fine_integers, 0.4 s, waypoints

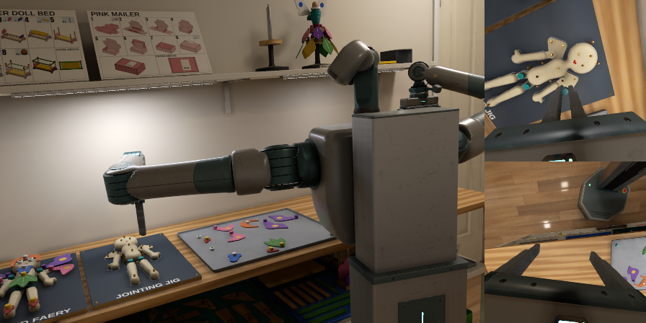R 419 -404 1111, 0 0 -100, 0 100 0, 128. L 543 645 873, 0 -1 -100, 100 5 0, 18. Base. Camera -920 519 1356, 97 -18 -18, -19 -98 -8
41918,-40409,111142,-7,-31395,-14,12800,54323,64532,87276,21675,22701,-86,1753,0,0,0

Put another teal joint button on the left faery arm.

41914,-40410,111165,-6,-31394,-25,12800,51297,72933,85884,22363,22010,50,0,0,1,2
